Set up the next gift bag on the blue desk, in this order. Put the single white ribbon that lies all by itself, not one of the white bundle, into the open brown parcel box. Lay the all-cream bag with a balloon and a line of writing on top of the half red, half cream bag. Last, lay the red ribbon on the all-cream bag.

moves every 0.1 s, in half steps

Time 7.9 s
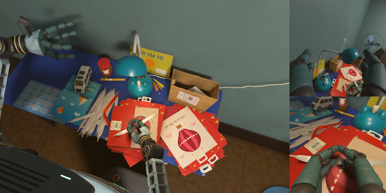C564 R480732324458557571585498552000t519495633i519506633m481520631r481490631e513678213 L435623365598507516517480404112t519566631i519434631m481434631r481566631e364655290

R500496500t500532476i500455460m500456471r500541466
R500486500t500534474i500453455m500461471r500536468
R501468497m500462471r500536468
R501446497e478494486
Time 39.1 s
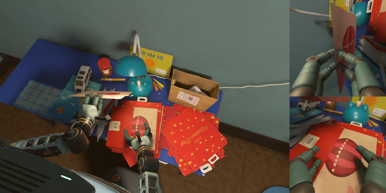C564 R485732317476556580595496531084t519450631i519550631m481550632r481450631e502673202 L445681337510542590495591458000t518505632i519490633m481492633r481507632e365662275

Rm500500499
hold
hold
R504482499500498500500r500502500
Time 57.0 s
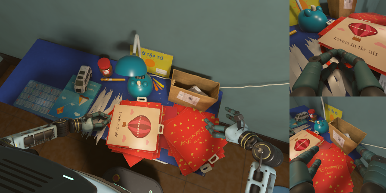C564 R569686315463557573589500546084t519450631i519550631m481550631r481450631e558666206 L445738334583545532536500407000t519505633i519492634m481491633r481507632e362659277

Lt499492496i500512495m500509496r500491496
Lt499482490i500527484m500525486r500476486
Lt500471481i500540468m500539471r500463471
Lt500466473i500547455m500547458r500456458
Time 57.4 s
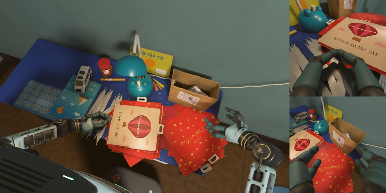C564 R569686315463557573589500546084t519450631i519550631m481550631r481450631e558666206 L445738334583545532536500407000t519503632i519494633m481491632r481506632e362659277

Lr500456458
Lt500467474
Li500547455m500545459
Lt500468475
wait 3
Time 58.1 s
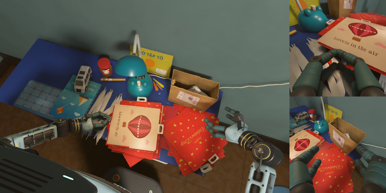C564 R569686315463557573589500546084t519450631i519550631m481550631r481450631e558666206 L445738334583545532536500407000t519502631i519494633m481493632r481505632e362659277

hold
hold
hold
hold
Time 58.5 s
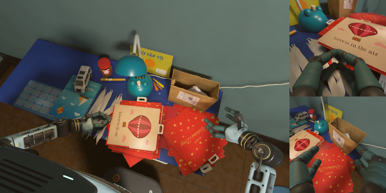C564 R569686315463557573589500546084t519450631i519550631m481550631r481450631e558666206 L445738334583545532536500407000t519502631i519494633m481493632r481505632e362659277

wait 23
L490500501
L481498507
L471498514
L463498521
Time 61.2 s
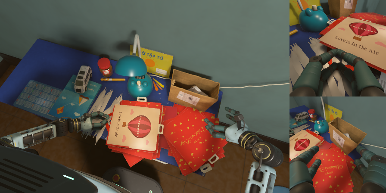C564 R569686315463557573589500546084t519450631i519550631m481550631r481450631e558666206 L443738334583545532536500407000t519502631i519494633m481493632r481505632e362658277

L460498525
L458498525
L457498523
L461498522
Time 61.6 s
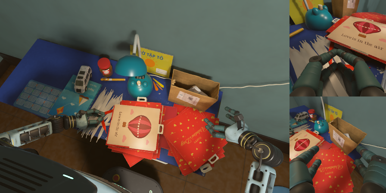C564 R569686315463557573589500546084t519450631i519550631m481550631r481450631e558666206 L437738338583545532536499407000t519502631i519494633m481493632r481505632e361656279

hold
L484500508
L492500503
hold
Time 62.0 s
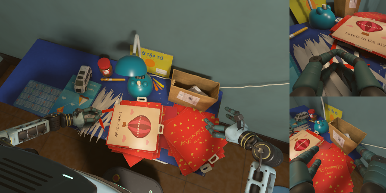C564 R569686315463557573589500546084t519450631i519550631m481550631r481450631e558666206 L433738340583545532536499407000t519502631i519494633m481493632r481505632e360656280

hold
hold
hold
hold
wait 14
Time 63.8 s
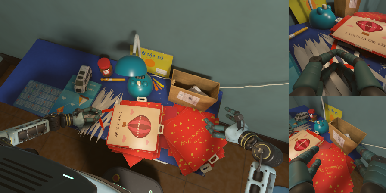C564 R569686315463557573589500546084t519450631i519550631m481550631r481450631e558666206 L433738340583545532536500407000t519502631i519494633m481493632r481505632e360656280

hold
hold
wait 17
L499490498
L497482499
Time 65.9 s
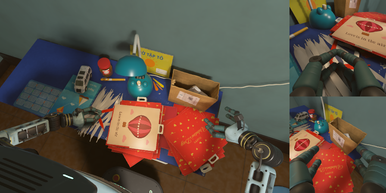C564 R569686315463557573589500546084t519450631i519550631m481550631r481450631e558666206 L433737340583545532536499407000t519502631i519494633m481493632r481505632e360655280

L496464499
L492450503
L492434503
L492426501
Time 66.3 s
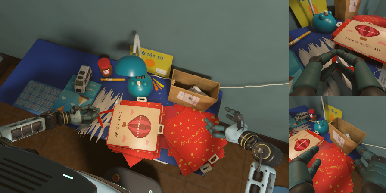C564 R569686315463557573589500546084t519450631i519550631m481550631r481450631e558666206 L432730341583545532536500407000t519502631i519494633m481493632r481505632e356651280

L492418503
L492420501
L494440500
L497464499
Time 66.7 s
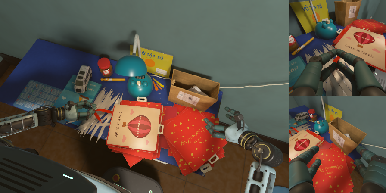C564 R569686315463557573589500546084t519450631i519550631m481550631r481450631e558666206 L431719341583545532536500407000t519502631i519494633m481493632r481505632e351641282

hold
hold
hold
L499498498
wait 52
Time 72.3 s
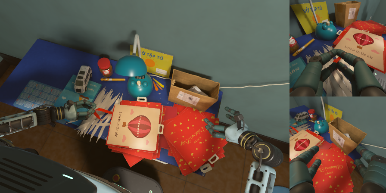C564 R569686315463557573589500546084t519450631i519550631m481550631r481450631e558666206 L431718341583545532536500407000t519502631i519494633m481493632r481505632e350639282

Le500492511
Le500482523
Le500474536
Le502470542
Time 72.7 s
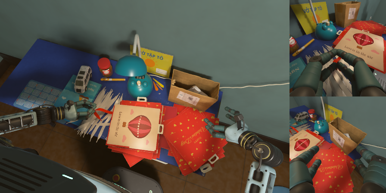C564 R569686315463557573589500546084t519450631i519550631m481550631r481450631e558666206 L431718341584545532536499407000t519502631i519494633m481493632r481505632e350638284

Le504470541
Le505472539
Le506476536
Le506476534
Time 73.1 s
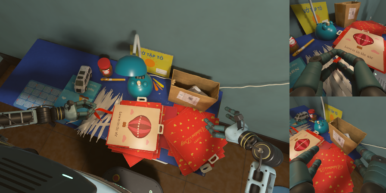C564 R569686315463557573589500546084t519450631i519550631m481550631r481450631e557666206 L431718341583545532536500407000t519502631i519494633m481493632r481505632e351633290

Le507478533
Le509480531
Le508478529
Le511482530
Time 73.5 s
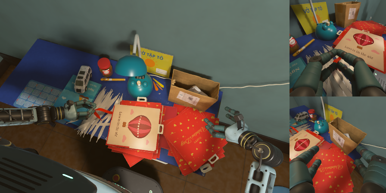C564 R569686315463557573589500546084t519450631i519550631m481550631r481450631e558666206 L431718341584545532536500407000t519502631i519494633m481493632r481505632e352630295

Le511482530
Le512484530
Le512480530
Le516482533
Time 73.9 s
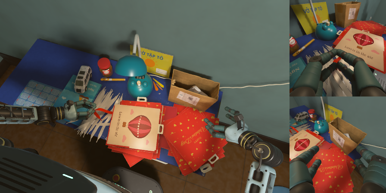C564 R569686315463557573589500546084t519450631i519550631m481550631r481450631e558666206 L431718341584545532536500407000t519502631i519494633m481493632r481505632e353628300

L499492498e512476528
L499474498499500503500e500468513
L503446497498500505500
L505414496497500510500
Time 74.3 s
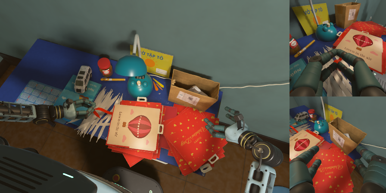C564 R569686315463557573589500546084t519450631i519550631m481550631r481450631e557666206 L431713341583546532536499407000t519502631i519494633m481493632r481505632e354623302

L514388493497500510500
L524370490495500510500
L543374485497498510500
L571394478498494511500
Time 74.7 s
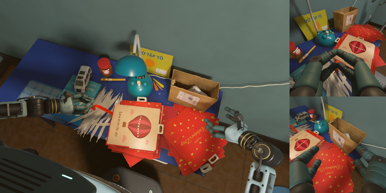C564 R569686315463557573589500546084t519450631i519550631m481550631r481450631e557666206 L435695339580552530536499407000t519502631i519494633m481493632r481505632e347615291

L596424471499494509500
L606454465498494507500
L610474462499496504500
L615488458501494502500
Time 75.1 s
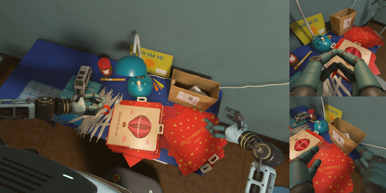C564 R569686315463557573589500546084t519450631i519550631m481550631r481450631e558666206 L451688335576556532539500408000t519502631i519494633m481493632r481505632e348616293

L622496455501494502500
L615522458e570568586
L595552463499496503500e570584567
L563582474e557592535
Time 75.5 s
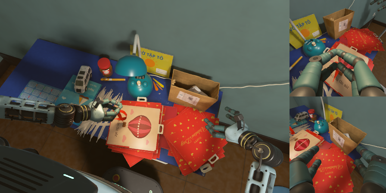C564 R569686315463557573589500546084t519450631i519550631m481550631r481450631e558666206 L468692329575557534541500409000t519502631i519494633m481493632r481505632e357624306

L535602484e540592505
L512614492e528590482
L500620494e522590467
L496622495e521590457
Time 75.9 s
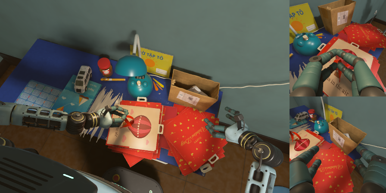C564 R569686315463557573589500546084t519450631i519550631m481550631r481450631e557666206 L471709328575557534542500409000t519502631i519494633m481493632r481505632e363638306

L497620497e520590448
L495606498e520578447
L495586498e516564450
L492558496
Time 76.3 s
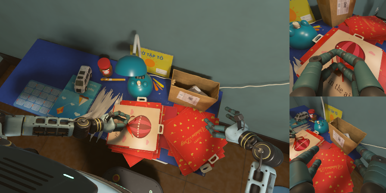C564 R569686315463557573589500546084t519450631i519550631m481550631r481450631e558666206 L471724328575557534542500409000t519502631i519494633m481493632r481505632e366651299

hold
hold
hold
hold
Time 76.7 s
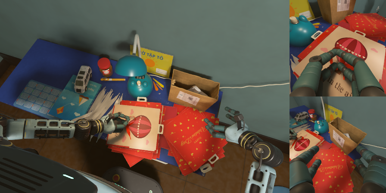C564 R569686315463557573589500546084t519450631i519550631m481550631r481450631e558666206 L471727328574557534542500409000t519502631i519494633m481493631r481505632e367654296

hold
hold
hold
hold
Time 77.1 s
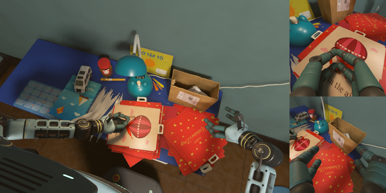C564 R569686315463557573589500546084t519450631i519550631m481550631r481450631e557666206 L471727327574557534542500409000t519502631i519494633m481493631r481505632e367654296

hold
hold
hold
hold
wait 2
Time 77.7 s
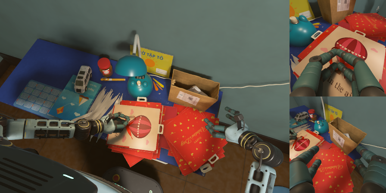C564 R569686315463557573589500546084t519450631i519550631m481550631r481450631e557666206 L471727327574557534542500409000t519502631i519494633m481493631r481505632e367653296

hold
hold
hold
hold
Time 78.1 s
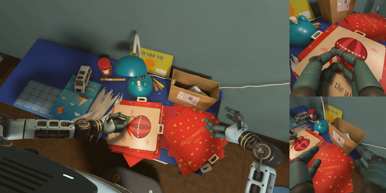C564 R569686315463557573589500546084t519450631i519550631m481550631r481450631e557666206 L471727327574557534542500409000t519502631i519494633m481493631r481505632e367653296

hold
hold
hold
hold
